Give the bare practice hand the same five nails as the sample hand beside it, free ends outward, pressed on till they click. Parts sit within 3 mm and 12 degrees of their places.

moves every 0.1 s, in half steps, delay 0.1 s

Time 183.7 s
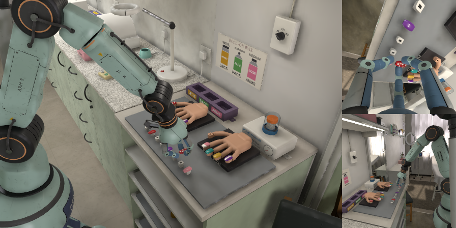C534 R507661432526595517581469550019t500479647i514507648m486507648e426542417

R564480558481500528500
R565494561481500528500
R564500563481500528500
R565500566482500529500
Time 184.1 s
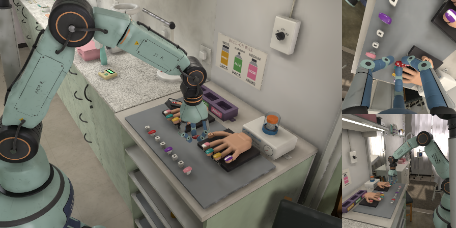C534 R520657445505600503584495553019t500479647i514507648m486507648e440550424

R566500564482498529500
R561502559483498527500
R546506549488500519500
R532506535494500511500
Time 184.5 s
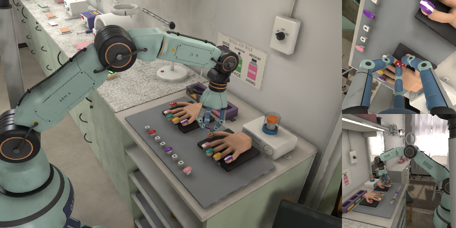C534 R532657459483598489582520553019t500479647i514507648m486507648e461573436

R517502516
R504502505500500500500
R500500500
hold
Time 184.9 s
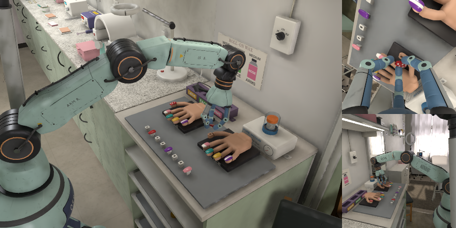C534 R535658462480597487582523553019t500479647i514507648m486507648e467584440

hold
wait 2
R498514499i499500499m501500499
R498526499
R498524499
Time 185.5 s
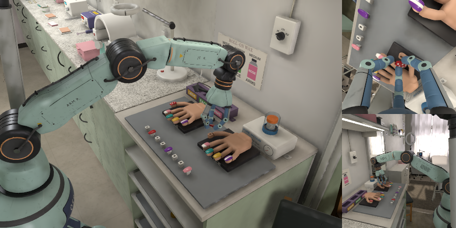C534 R535659462481597487582523553019t500479647i514507648m486507648e466584440

R500516500
R500510500
R500508500
R500506500
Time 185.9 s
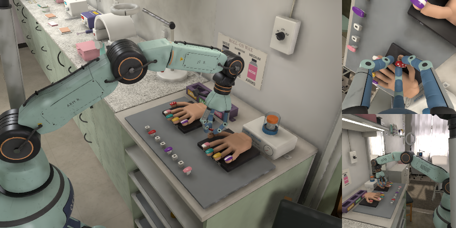C534 R535663461481597487582523553020t500479647i515507648m485508648e467585440

R500504500
hold
hold
hold
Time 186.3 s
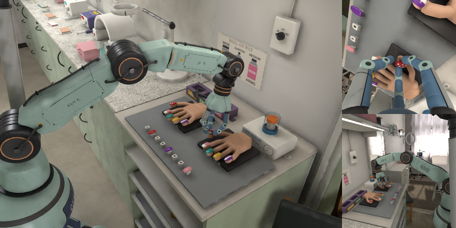C534 R535664461481597487582523553020t500479647i515507648m485508648e467585440

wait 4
R500502500
R498502499
hold
hold
R500502500
R500504500
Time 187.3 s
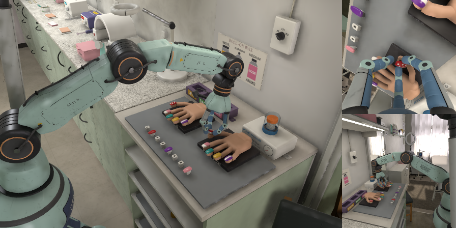C534 R535664461481597487582523553020t500479647i515507648m485508648e467584440

R500504500
R500504500
hold
R500502500
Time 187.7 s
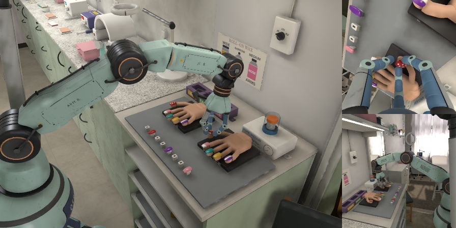C534 R535665461481597487582523553020t500479647i515507648m485508648e467585440

hold
hold
hold
R499502502
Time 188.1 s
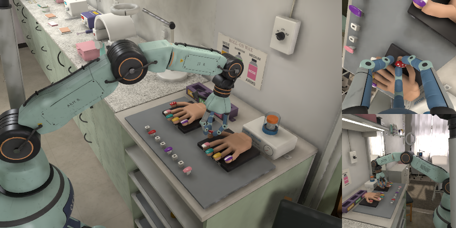C534 R535665461481597487582523553020t500479647i515507648m485507648e467585440

hold
hold
hold
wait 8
Ri502501500m498501500
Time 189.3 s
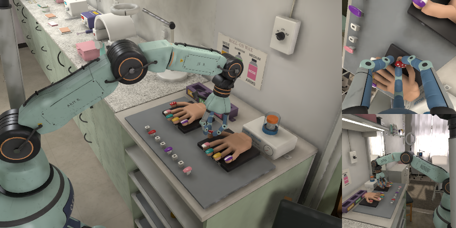C534 R534665462481597487582523553020t500479647i514507647m485507648e467585440

hold
hold
Ri502501500m499501500
R501500498i501501500m499501500
